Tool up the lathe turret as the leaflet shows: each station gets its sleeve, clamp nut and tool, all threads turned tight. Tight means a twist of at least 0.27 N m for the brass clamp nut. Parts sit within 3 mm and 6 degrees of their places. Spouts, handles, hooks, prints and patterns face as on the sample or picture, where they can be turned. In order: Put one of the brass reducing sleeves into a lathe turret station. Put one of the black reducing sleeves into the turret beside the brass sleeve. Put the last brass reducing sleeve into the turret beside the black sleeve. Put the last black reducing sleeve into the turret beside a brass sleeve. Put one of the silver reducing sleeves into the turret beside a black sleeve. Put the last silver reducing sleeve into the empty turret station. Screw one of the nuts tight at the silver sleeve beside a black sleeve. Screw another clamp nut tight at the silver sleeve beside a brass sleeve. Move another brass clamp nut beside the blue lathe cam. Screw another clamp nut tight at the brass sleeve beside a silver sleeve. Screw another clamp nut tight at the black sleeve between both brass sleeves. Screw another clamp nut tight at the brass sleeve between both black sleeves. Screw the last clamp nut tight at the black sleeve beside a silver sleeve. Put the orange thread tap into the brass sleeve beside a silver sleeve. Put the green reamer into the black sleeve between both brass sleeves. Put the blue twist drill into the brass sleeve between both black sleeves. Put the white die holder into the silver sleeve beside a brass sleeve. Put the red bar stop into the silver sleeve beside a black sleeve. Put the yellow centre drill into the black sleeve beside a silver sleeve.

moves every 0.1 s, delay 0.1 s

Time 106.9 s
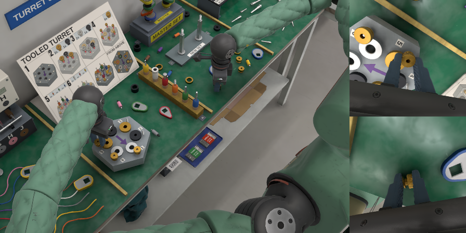C555 R546799495500600500503500600017e658726550 L445782423500600500408500540022e432707299

hold
hold
hold
L501500499500504500500
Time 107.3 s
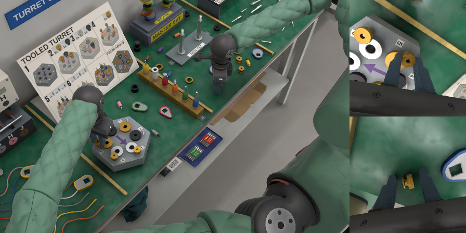C555 R546799495500600500503500600038e658726550 L445782423500600500408500540022e432707299

L501500499500523500500e499499505
R501499499500501499500 L502500499500544500500
R502498500500507496500 L502500498500554500500
R502498500499513493500 L501500498500557500500e498504502
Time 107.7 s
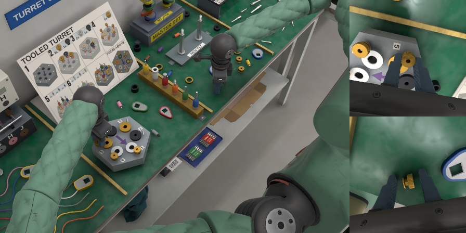C555 R546799495502600500507500600038e657726550 L445782423500600500441500580022e432708299

R502498500498516492500 L501500498500558500500
R502498501498516492500 L501500498500556500500e499501504
R503498501498516491500e486497500 L500500498500557500500
R503497500497516491500 L500500498500556500500
